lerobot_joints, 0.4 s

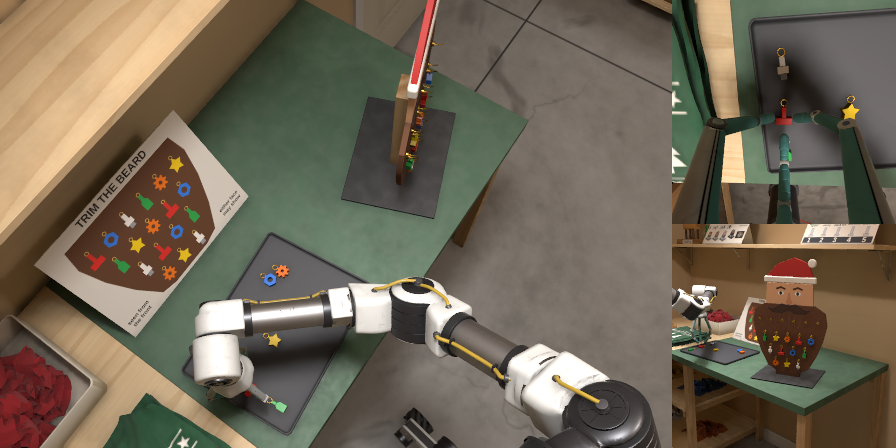R joints 53 1 -62 71 -134 98 -19, 496 141 47, 0 0 -100, -24 -97 0, 32, tips 0 -23 200, 19 11 199, -19 12 199. Torso joints 500. Base. Camera 195 87 1415, 31 -23 -93, -66 -75 -3
{"j1.pos": 53.1, "j2.pos": 1.0, "j3.pos": -62.4, "j4.pos": 70.9, "j5.pos": -133.9, "j6.pos": 98.3, "j7.pos": -19.0, "grip.pos": 18, "thumb_x.pos": 0.0, "thumb_y.pos": -22.6, "thumb_z.pos": 199.8, "index_x.pos": 19.0, "index_y.pos": 11.5, "index_z.pos": 199.4, "middle_x.pos": -19.2, "middle_y.pos": 11.6, "middle_z.pos": 199.2, "t1.pos": 499.7, "forward.pos": 0.0, "left.pos": 0.0, "turn_left.pos": 0.0}

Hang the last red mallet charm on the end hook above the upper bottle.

{"j1.pos": 53.0, "j2.pos": 1.0, "j3.pos": -62.4, "j4.pos": 70.6, "j5.pos": -134.1, "j6.pos": 97.9, "j7.pos": -19.0, "grip.pos": 18, "thumb_x.pos": 0.0, "thumb_y.pos": -22.6, "thumb_z.pos": 199.8, "index_x.pos": 19.2, "index_y.pos": 11.7, "index_z.pos": 199.5, "middle_x.pos": -19.2, "middle_y.pos": 11.7, "middle_z.pos": 199.3, "t1.pos": 499.7, "forward.pos": 0.0, "left.pos": 0.0, "turn_left.pos": 0.0}
